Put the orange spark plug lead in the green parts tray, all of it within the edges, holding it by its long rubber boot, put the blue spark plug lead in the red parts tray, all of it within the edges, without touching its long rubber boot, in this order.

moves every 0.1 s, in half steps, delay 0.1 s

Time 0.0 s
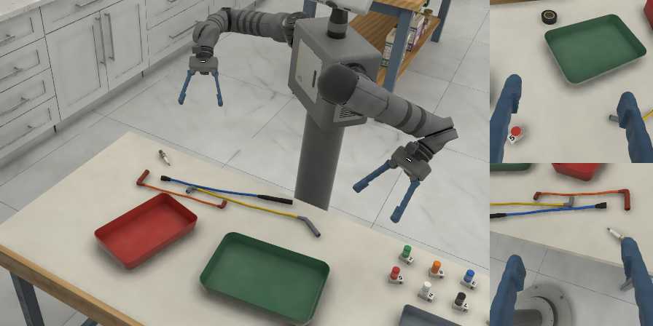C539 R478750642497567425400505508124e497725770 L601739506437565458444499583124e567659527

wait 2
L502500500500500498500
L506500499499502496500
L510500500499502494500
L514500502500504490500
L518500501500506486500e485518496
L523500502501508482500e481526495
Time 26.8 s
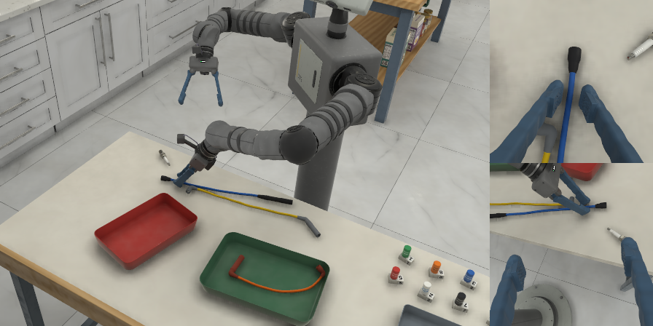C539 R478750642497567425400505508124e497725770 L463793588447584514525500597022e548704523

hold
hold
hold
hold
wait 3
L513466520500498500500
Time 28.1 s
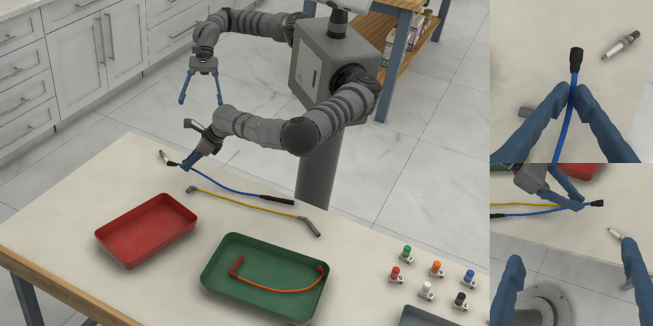C539 R478750642497567425400505508124e497725770 L469777595446584512523500597007e550692523

L552366498500490498500
L553366487500488498500
L551366479500486498500e565424487
L548368474500486498500e569428489
L546370470500486498500e569432491
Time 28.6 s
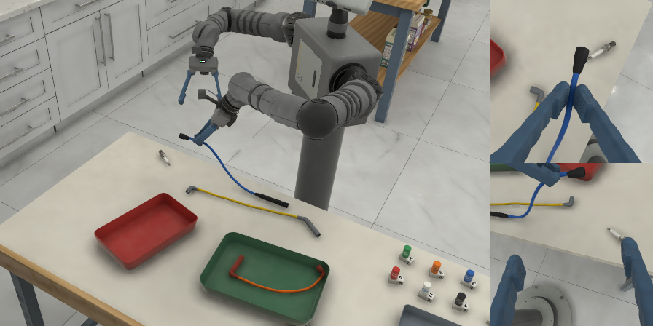C539 R478750642497566425400505508124e497725770 L480751594446584508515500599007e561677520

L544374469500486500500e569442491
L540380469500486500500e566448495
L536386472500486500500
L532394474500488500500
L527400479498488500500
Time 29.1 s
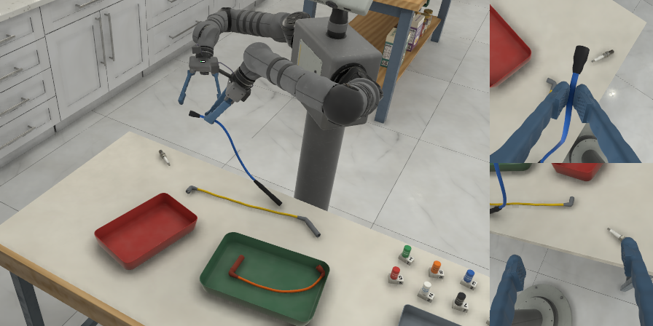C539 R478750642497566425400505508124e497725770 L488726588445583503505500600007e574667519

L521408480498486502500
L516414483499486504500
L511420482499486504500
L505426481499486506500
L498432478499486506500
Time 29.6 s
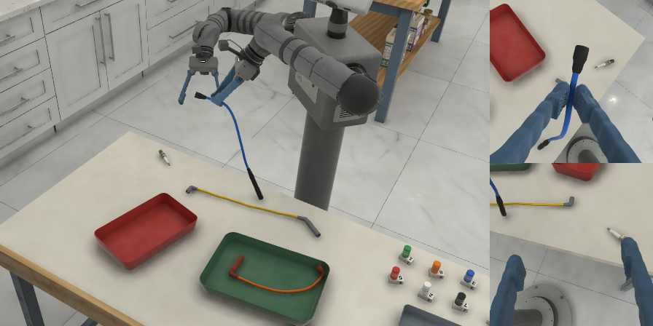C539 R478750642497567425400505508124e497725770 L492708584443582498496500600007e581661520

L492436475499486508500e518474511
L485442470499486506500
L478446465499486508500
L469450458499486508500
L461454450499486508500
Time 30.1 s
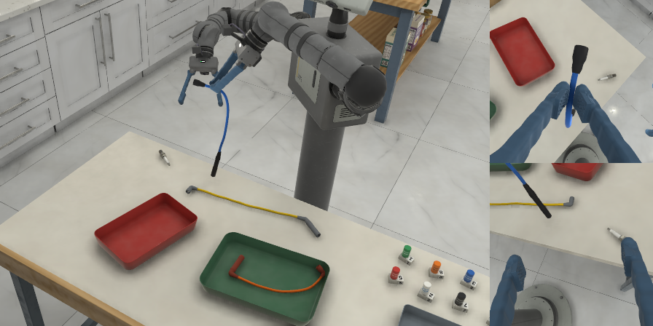C539 R478750642497567425400505508124e497725770 L490695579440580492487500599007e583657522

L452456441497486509500
L445460434497486507500
L439464425497486507500
L434468418497486509500
L427470413497486509500
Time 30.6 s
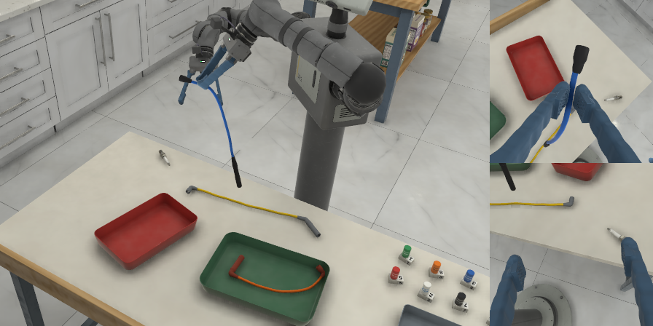C539 R478750642497567425400505508124e497725770 L478687564437576485476500597007e582656523

L422472409495486509500e479500506
L420476406495486509500e473500508
L417480404495486509500e471502509
L415482402497486509500
L415488402497486509500
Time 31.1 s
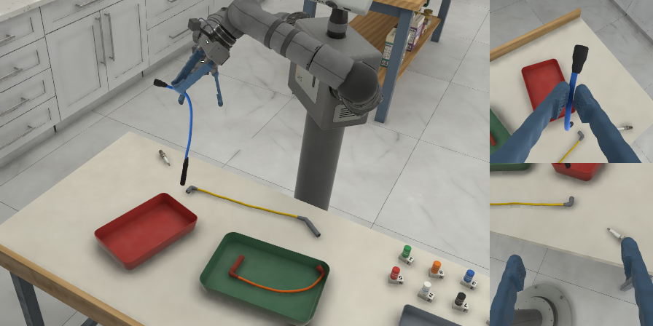C539 R478750642497567425400505508124e497725770 L463682547435573478468500595007e576657525

L415490404497486509500
L416492408497488509500
L419494412497486509500
L421498416498488511500
L424500421498486511500
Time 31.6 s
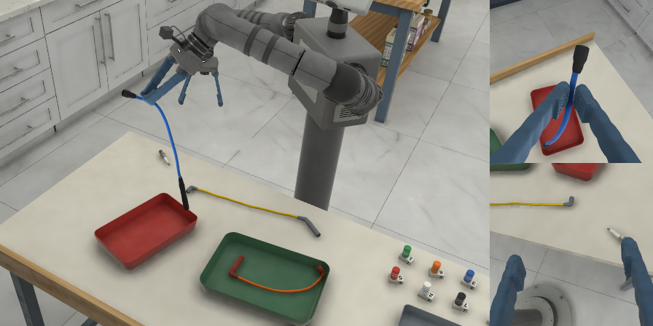C539 R478750642497567425400505508124e497725770 L446680528435570472460499591007e565659528

L429502426498486511500
L432502434497486509500
L439504439497488509500
L447506446497488509500
L451506451499490508500
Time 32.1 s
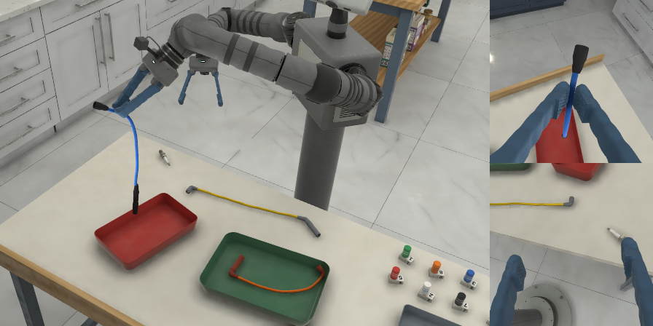C539 R478750642497567425400505508124e497725770 L433681514434566465452498587007e555663532

L461504458499490506500
L468504465499492506500
L479500471499494504500
L486500478
L493498485
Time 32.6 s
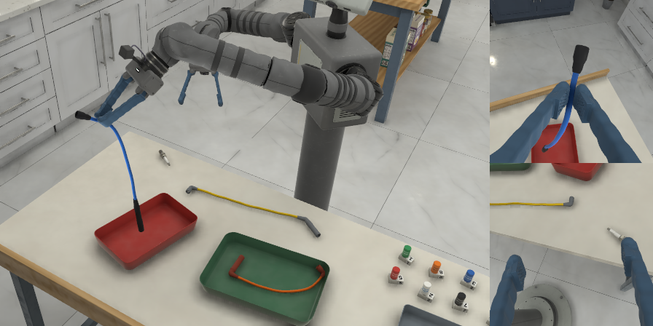C539 R478750642497567425400505508124e497725770 L426682506433563461447496585007e549665535

hold
hold
hold
hold
hold
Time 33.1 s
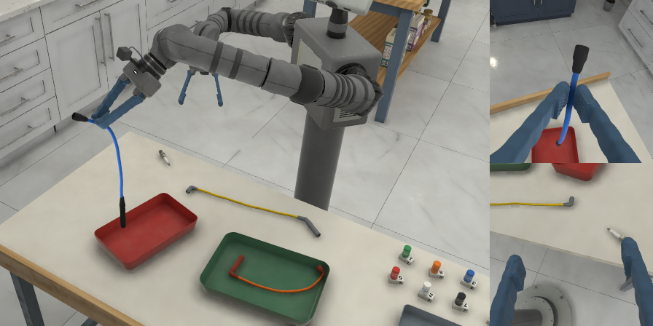C539 R478750642497567425400505508124e497725770 L425682505433563460447496584007e548666535

hold
hold
hold
hold
hold
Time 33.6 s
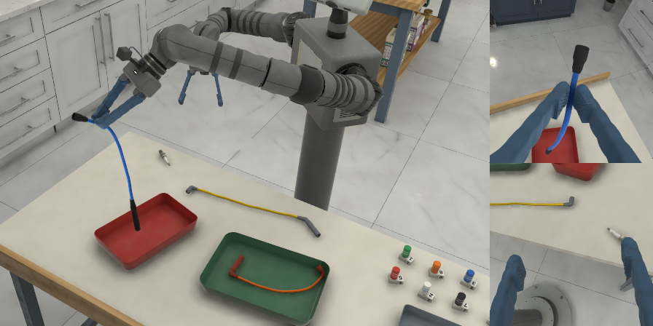C539 R478750642497567425400505508124e497725770 L425682505433563460447496584007e548666535

hold
hold
hold
hold
hold
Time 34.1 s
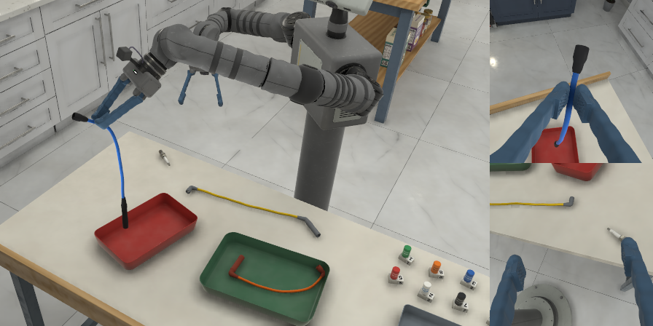C539 R478750642497567425400505508124e497725770 L425682505433563460447496584007e548666535

hold
hold
L499516492500498500500
L497532482500496500500
L498548474500494500500
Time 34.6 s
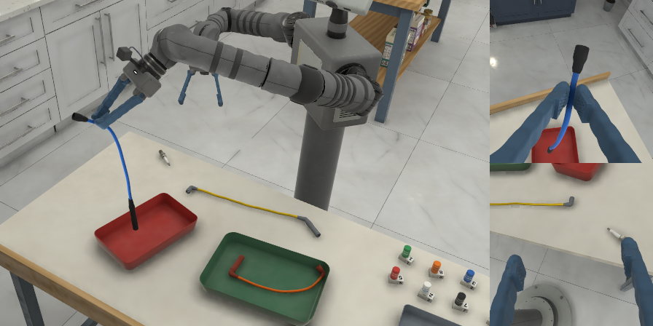C539 R478750642497567425400505508124e497725770 L425683504433563460446496584007e548666535

L499552472
L504552473
L506554477
L509554480
L512554484500502498500
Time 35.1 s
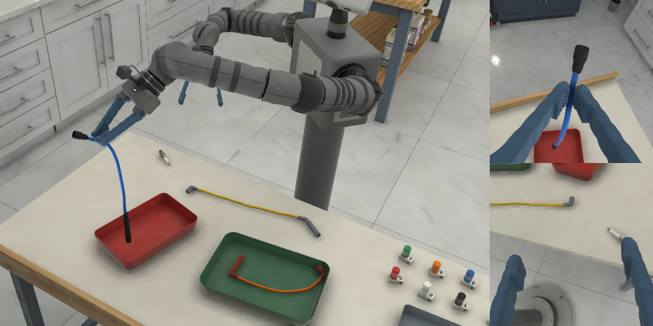C539 R478750642497567425400505508124e497725770 L425693499434563458444496583007e550672531

L515552491499504496500
L520554497499506496500
L523556502499508496500e528514473
L526558508499508494500
L525562516501510494500
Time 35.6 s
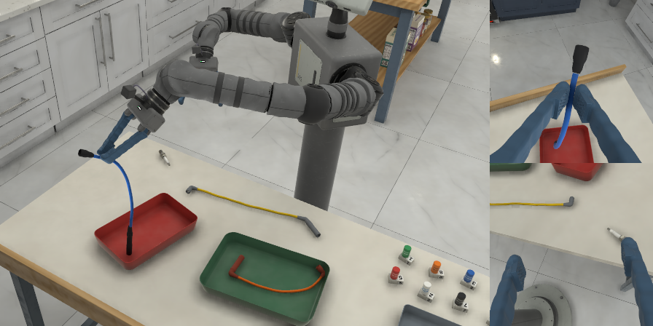C539 R478750642497566425400505508124e497725770 L429704498434564460447498585007e555675525

L526568522501508494500
L529574528501508494500
L528580534503508491500
L528588538503508491500
L525596542505506491500
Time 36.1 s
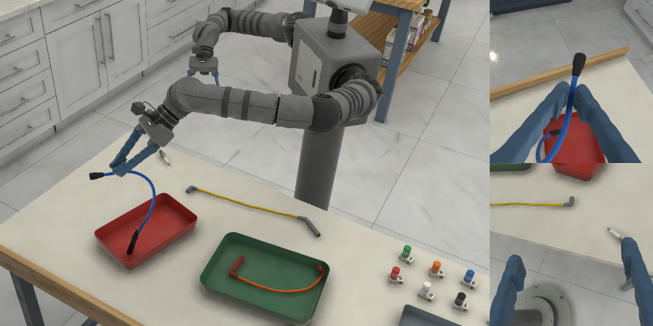C539 R478750642497566425400505508124e497725770 L434718503435567464452500587007e560680520

L524602545505504491500
L522608547507502493500
L518614550507498493500e495530495
L516618550509496492500
L512618551509494492500
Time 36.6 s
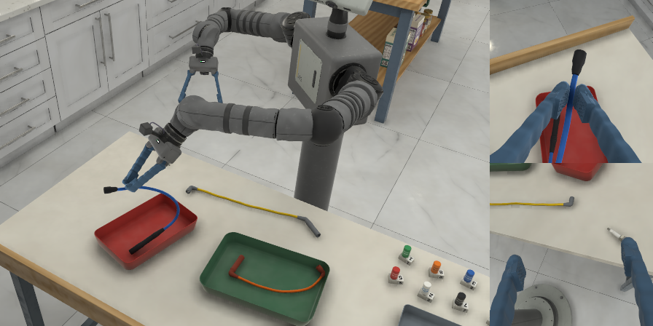C539 R478750642497567425400505508124e497725770 L439740512438571467453499588007e560686518

L510622549511492494500
L505620544512490496500
L503618544512490496500
L499612541510488496500e466544514
L498608537510488498500e464544518
